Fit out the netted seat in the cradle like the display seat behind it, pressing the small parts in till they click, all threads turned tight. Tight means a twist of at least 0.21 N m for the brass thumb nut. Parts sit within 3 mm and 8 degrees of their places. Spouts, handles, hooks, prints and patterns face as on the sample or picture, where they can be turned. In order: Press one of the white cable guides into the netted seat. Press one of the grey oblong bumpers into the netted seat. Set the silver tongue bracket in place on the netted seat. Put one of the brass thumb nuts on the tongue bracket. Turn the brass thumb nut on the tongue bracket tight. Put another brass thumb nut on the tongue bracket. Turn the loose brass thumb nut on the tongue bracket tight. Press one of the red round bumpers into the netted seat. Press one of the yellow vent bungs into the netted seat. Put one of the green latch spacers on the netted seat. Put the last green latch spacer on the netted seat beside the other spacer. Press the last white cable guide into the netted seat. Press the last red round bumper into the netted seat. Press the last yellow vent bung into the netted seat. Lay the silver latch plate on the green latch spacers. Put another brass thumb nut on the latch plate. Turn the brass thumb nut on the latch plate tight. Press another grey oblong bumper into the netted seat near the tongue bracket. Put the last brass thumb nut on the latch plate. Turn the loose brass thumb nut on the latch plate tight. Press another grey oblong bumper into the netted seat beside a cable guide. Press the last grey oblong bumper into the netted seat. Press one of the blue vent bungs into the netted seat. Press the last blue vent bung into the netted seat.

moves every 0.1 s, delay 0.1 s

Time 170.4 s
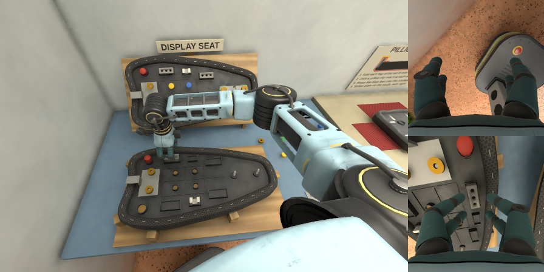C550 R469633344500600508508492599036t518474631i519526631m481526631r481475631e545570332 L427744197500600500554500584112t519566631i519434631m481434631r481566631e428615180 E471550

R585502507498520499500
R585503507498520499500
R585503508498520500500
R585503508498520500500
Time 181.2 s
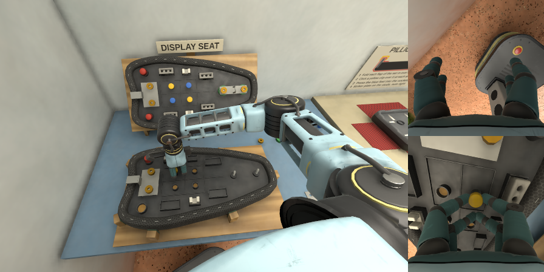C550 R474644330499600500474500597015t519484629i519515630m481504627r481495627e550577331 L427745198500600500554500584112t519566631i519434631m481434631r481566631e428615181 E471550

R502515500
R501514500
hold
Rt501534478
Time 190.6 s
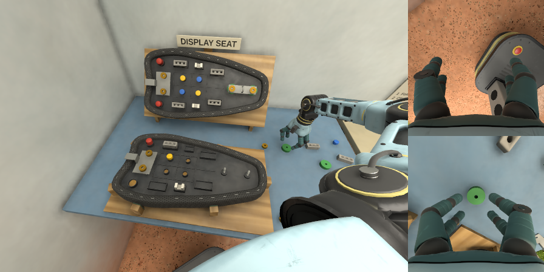C550 R600656371500600499553500415044t518470631i519529631m481530631r481470631e602562306 L427744197500600500554500584112t519566631i519434631m481434631r481566631e428615180 E471550

R499520499501500500500
R499522499
R499521499
R499517499e493507507
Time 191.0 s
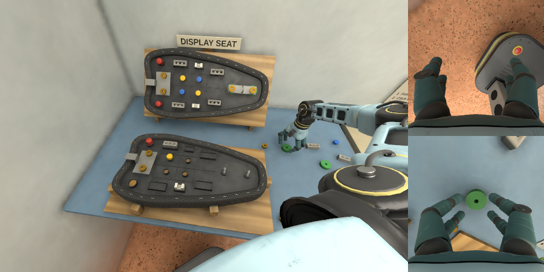C550 R600662371500600500553500415044t518470631i519529631m481530631r481470631e601564307 L427744197500600500554500584112t519566631i519434631m481434631r481566631e428615180 E471550

R499513499t500506500i500494500m500494500r500506500
R499507500t500512500i500488500m500488500r500512500
Rt500512500m500488500r500512500
Rt500503499i500494498m500495499r500505499
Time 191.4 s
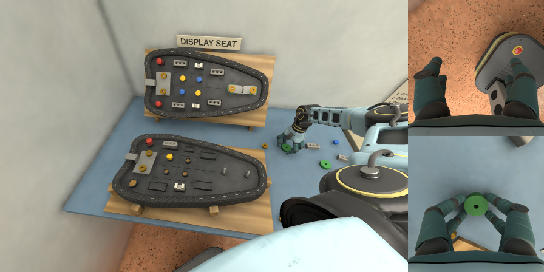C550 R600667371500600500553500415029t518477631i519523632m481523631r481477631e599567309 L427744197500600500554500584112t519566631i519434631m481434631r481566631e428615180 E471550

R500500499t500508497i500484494m500487495r500514495
Rt500515494i500473488m500477490r500524490
Rt500514495i500477491m500481492r500521492
Rr500518492
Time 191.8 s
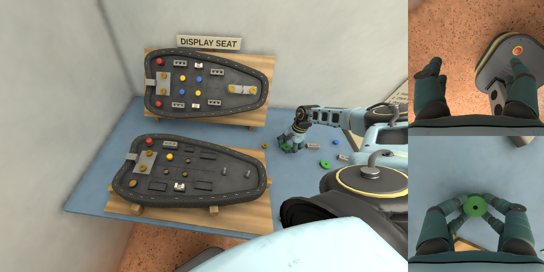C550 R600667371500600500553500415024t519480630i519520631m481517630r481482630e598567309 L427744197500600500554500584112t519566631i519434631m481434631r481566631e428615180 E471550

Rm500484494r500517493
hold
hold
R499491499
R498482498
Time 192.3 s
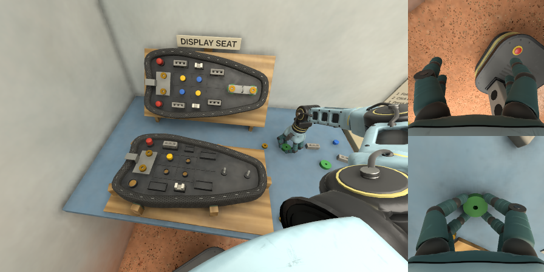C550 R600666371500600500553500415024t519480630i519520631m481517630r481482630e599566309 L427744197500600500554500584112t519566631i519434631m481434631r481566631e428615180 E471550

R493466495
R483454491500501500500
R467452481500502500500t500513495i500477490m500483493r500518492
R451456473500503500500t499516494i500474488m500480491r500521490
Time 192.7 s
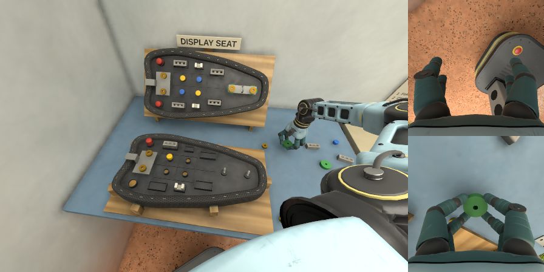C550 R597656370500600500553500415024t519480630i519520631m481517630r481482630e602562306 L427744197500600500554500584112t519566631i519434631m481434631r481566631e428615180 E471550

R439463466499504500500t499517493i500471486m500477489r500524488
R432467463499504500500t499517493i500472486m500476488r500524488
R430470462499504500500
R429471461500505500500
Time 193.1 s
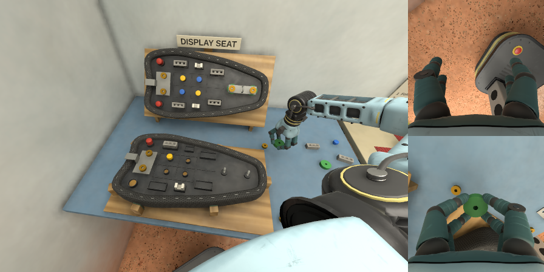C550 R575643358501600501549500413020t520482629i519518630m481516629r481484629e608554298 L427744197500600500554500584112t519566631i519434631m481434631r481566631e428615180 E471550

R428473461500505501500
R428475461499505501500
R427479460499504501500
R426482460499504501500
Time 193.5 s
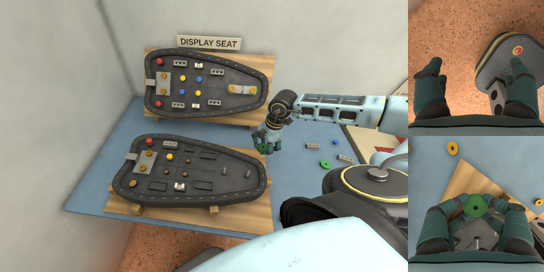C550 R555636348501600501544501410020t520482629i519518630m481516629r481484629e608554299 L427744197500600500554500584112t519566631i519434631m481434631r481566631e428615180 E471550

R426484460499504501500
R427486460499505501500e473520535
R435489464499504500500
R445492469500503500500
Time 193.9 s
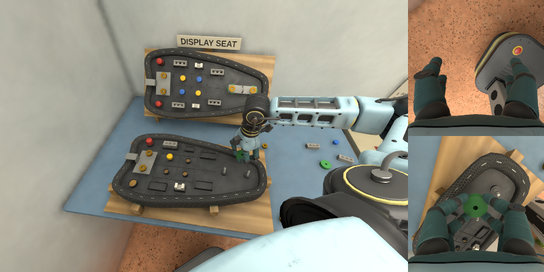C550 R528630334500600500539500408020t520482629i519518630m481516629r481484629e599560310 L427744197500600500554500584112t519566631i519434631m481434631r481566631e428615180 E471550

R462503478500502500500
R477514487i501472486m501477489r501524489
R490519493
R496517497
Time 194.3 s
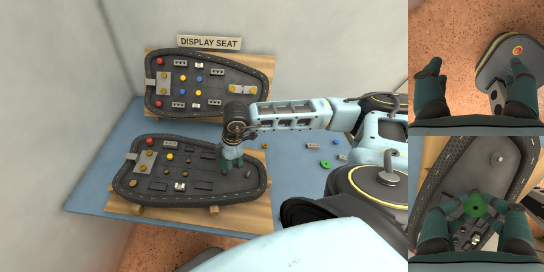C550 R519633328501600500538500407020t520482629i519518630m481516629r481484629e593565316 L427744197500600500554500584112t519566631i519434631m481434631r481566631e428615180 E471550

R499511498i501473486m501478489r501524489
R500506499i501473486m501478489r501524488
Ri501473486m501478489r501524488
Ri501473486m501478489r501524488
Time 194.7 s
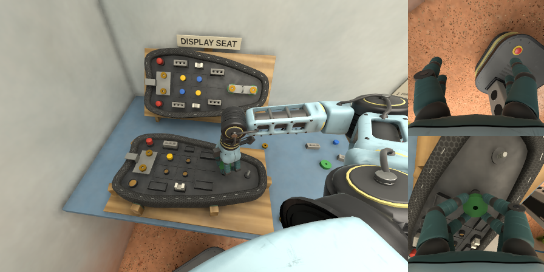C550 R518636328500600500538500407020t520482629i519518630m481516629r481484629e592566316 L427744197500600500554500584112t519566631i519434631m481434631r481566631e428615180 E471550

Ri501473486m502478489r502524488
Ri502473486m502478489r502524488
Ri502473486m502478489r502524488
Ri502473486m502477489r502524488
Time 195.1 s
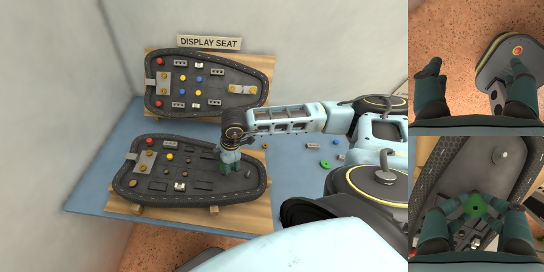C550 R518636328500600500538500407020t520482629i519518630m481516629r481483629e592566316 L427744197500600500554500584112t519566631i519434631m481434631r481566631e428615180 E471550

Ri502473486m502477489r502524488
Ri502473486m502477489r502524488
R501500499i502473486m502477489r502524488
Ri502473486m502477489r502524488
Ri502473486m502477489r502524488
Ri502473486m502477489r502524488
Ri502473486m502477489r502524488
Ri502473486m502477489r502524488
Ri502473486m502477489r502524488
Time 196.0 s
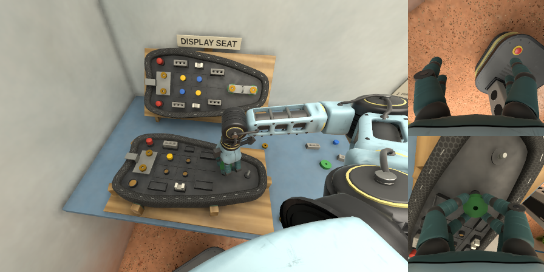C550 R519636328500600500538500407019t520482629i519517630m481516629r481484629e592566316 L427744197500600500554500584112t519566631i519434631m481434631r481566631e428615180 E471550

Rt498515494i502473486m502477489r502524488
R500501500i502473486m502477489r502524488
R500502500i502473486m502477488r502524488
R500504500i502473486m503476488r503524488
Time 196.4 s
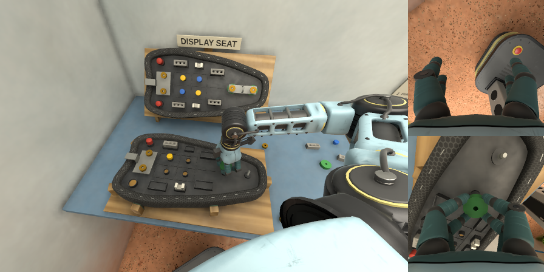C550 R519636328500600500538500407019t519482629i519517630m481516629r481483629e592566316 L427744197500600500554500584112t519566631i519434631m481434631r481566631e428615180 E471550

R500505500i503473486m503476488r503524488
R500506499i503473486m503476488r503525488
R500506499i503473486m503476488r503525488
R500506499i503473486m503476488r503525488
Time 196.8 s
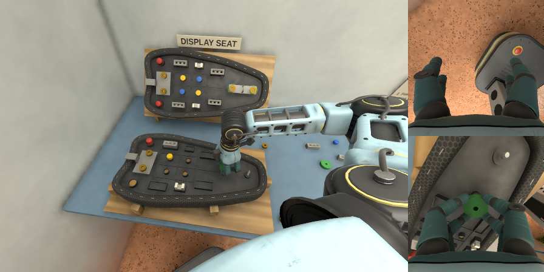C550 R518638328500600500538500407019t519482629i519517630m481516629r481483629e592566316 L427744197500600500554500584112t519566631i519434631m481434631r481566631e428615180 E471550

R500506499i503473487m503476488r503525488
R500506499i503473486m503476488r503525487
R501506499i503473486m503476488r503525487
R501506499i503473486m503476488r503525487
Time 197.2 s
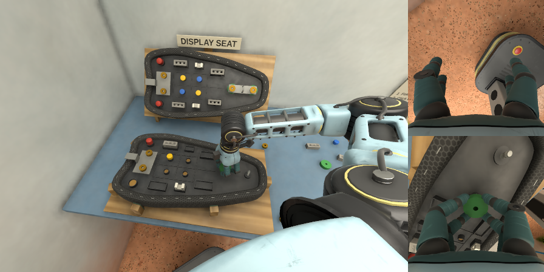C550 R518640328500600500538500407019t519482629i519517630m481516629r481483630e591567316 L427744197500600500554500584112t519566631i519434631m481434631r481566631e428615180 E471550

R500507499i503473486m503476488r503525487
R500507499i503474487m503476488r503525488
R500506499i503474487m503476488r503525488
R500506499i503473486m503476488r503525487
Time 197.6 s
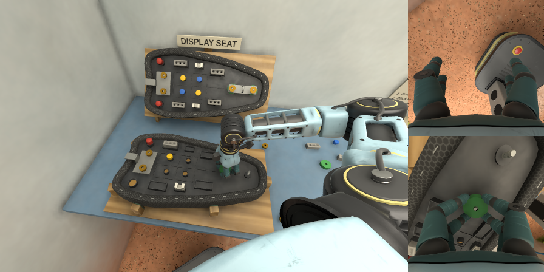C550 R518643328500600500538500407019t519482629i519517630m481516629r481483630e591568316 L427744197500600500554500584112t519566631i519434631m481434631r481566631e428615180 E471550

R500506499i503473486m503476488r503525487
R500506499i503473486m503476488r503525487
R500505499i503474487m503476488r503525487
Ri503474487m503476488r503525487
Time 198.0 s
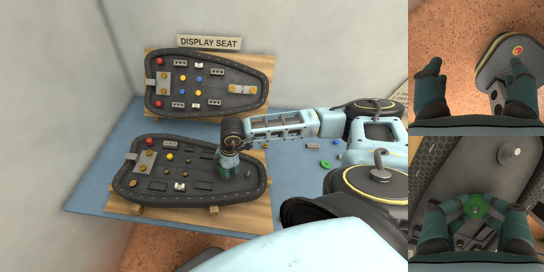C550 R518645328500600500538500407019t519482629i519517630m481516629r481483630e591569317 L427744197500600500554500584112t519566631i519434631m481434631r481566631e428615180 E471550

Ri503473486m503476488r503525487
Ri503473486m503476488r503525487
Ri503473486m503476488r503525487
Ri503474487m503476488r503525487
